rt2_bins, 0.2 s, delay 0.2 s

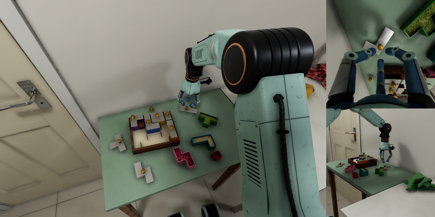R 541 -47 66, 0 0 -100, -89 45 0, 26, tips 0 -21 147, 18 11 147, -18 11 147. Base. Camera 53 192 638, 63 -15 -76, -22 -97 0

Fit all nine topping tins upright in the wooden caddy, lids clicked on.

0 128 128 128 129 129 128 208 128 128 128 128 128 128 128 128 128 128 128 128
